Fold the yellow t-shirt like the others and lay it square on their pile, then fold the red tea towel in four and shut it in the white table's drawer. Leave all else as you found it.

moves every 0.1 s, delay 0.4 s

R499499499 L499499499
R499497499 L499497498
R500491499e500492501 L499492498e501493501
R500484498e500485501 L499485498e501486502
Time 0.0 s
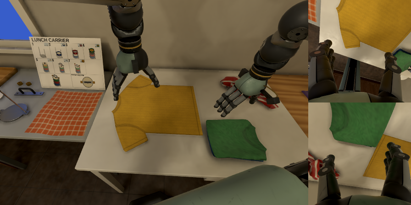C550 R582603336500600500404500472126t500425645i523574647m500574647r477574647e624507279 L485581339500600501596499528126t500576645i523426647m500426647r477426647e431496285 E483549

R499478498e499479501 L499478499e502480501
R499473498e498477500 L499474498e503478499
R499473499e499478500 L499474498e503478499
R499477499e499479501 L500477499e502480501
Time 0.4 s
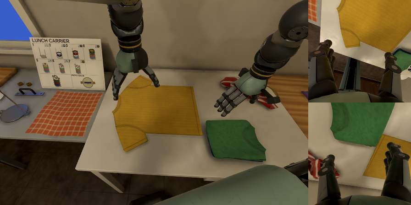C550 R582602336500600500404500472126t500425645i523574647m500574647r477574647e624508279 L485581339500600501596499528126t500576645i523426647m500426647r477426647e431497284 E483549

R500480499e499480502 L500480499e502481502
R500481499e500481502 L499481499e502481501
R499479499e500480502 L499479499e501480501
R499478498e499479502 L499479498e501480501
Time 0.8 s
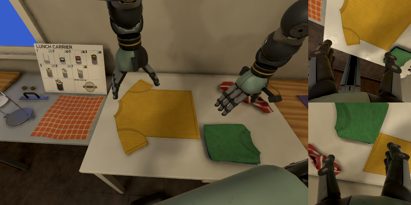C550 R582600336500600500404500472126t500425645i523574647m500574647r477574647e624507278 L485579339500600501596499528126t500576645i523426647m500426647r477426647e431497284 E483549

R499479498e499479502 L499479498e501480501
R499479498e499480502 L499479498e501481501
R499482498e500482503 L499482499e501482502
R500489499e500486504 L499489499e501487503
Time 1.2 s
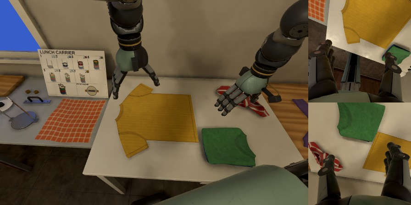C550 R582601336500600500404500472126t500425645i523574647m500574647r477574647e624507278 L485579339500600501596499528126t500576645i523426647m500426647r477426647e431497284 E483549

R500496499
hold
hold
hold
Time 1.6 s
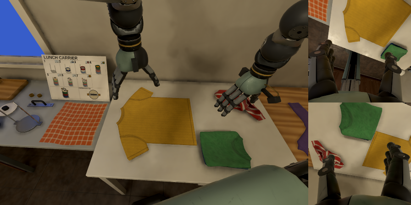C550 R582602336500600500404500472126t500425645i523574647m500574647r477574647e624507279 L485580339500600501596499528126t500576645i523426647m500426647r477426647e431497284 E483549

hold
B501499497
B507494486
B516487470
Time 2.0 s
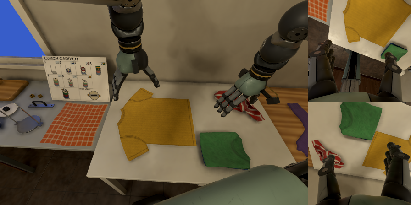C550 R582603336500600500404500472126t500425645i523574647m500574647r477574647e624507279 L485581339500600501596500528126t500576645i523426647m500426647r477426647e431496285 E483549

B525480454
B531474442
B533471437
L502499498 B532471437
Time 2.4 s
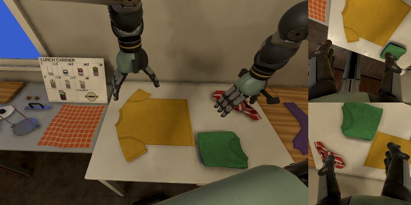C549 R582602336500600500404500472126t500425645i523574647m500574647r477574647e624507281 L485581339501600501596499528126t500576645i523426647m500426647r477426647e431496284 E483549

B528475444
B522481456
B515487471
B505495489
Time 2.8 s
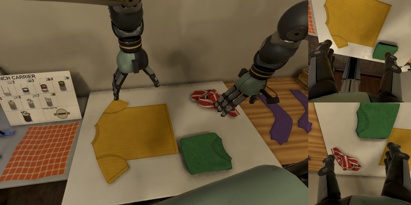C550 R582603336500600499404500472126t500425645i523574647m500574647r477574647e622506279 L485581339501600500596499528126t500576645i523426647m500426647r477426647e429496280 E483549

hold
hold
hold
hold
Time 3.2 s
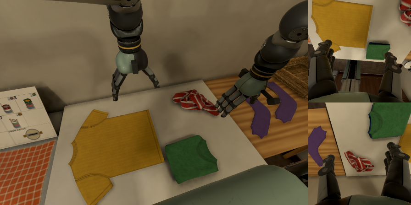C550 R581603335500600500404499472126t500425645i523574647m500574647r477574647e622506278 L484581338500600501596500528126t500576645i523426647m500426647r477426647e429496282 E483549

hold
hold
hold
hold
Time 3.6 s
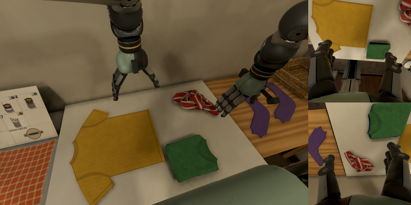C549 R582602336500600500404500472126t500425645i523574647m500574647r477574647e625506280 L485581339501600501596499528126t500576645i523426647m500426647r477426647e431496285 E483549

hold
E503502
E521514
E549533
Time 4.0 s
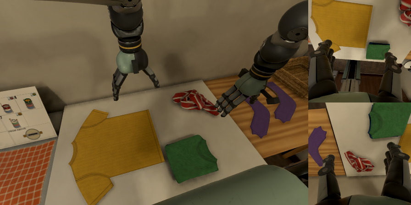C550 R582603335500600500404500472126t500425645i523574647m500574647r477574647e624506279 L485581338500600501596500528126t500576645i523426647m500426647r477426647e431496284 E483549

E573550
E581555
E564544
hold
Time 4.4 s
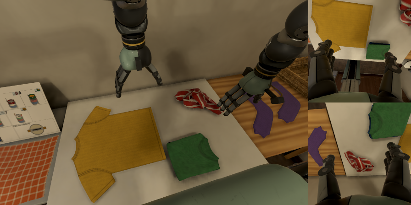C551 R587602332500600500403500477126t500425645i523574647m500574647r477574647e626506274 L490580340500600501597499524126t500576645i523426647m500426647r477426647e433496288 E486551

hold
hold
hold
hold
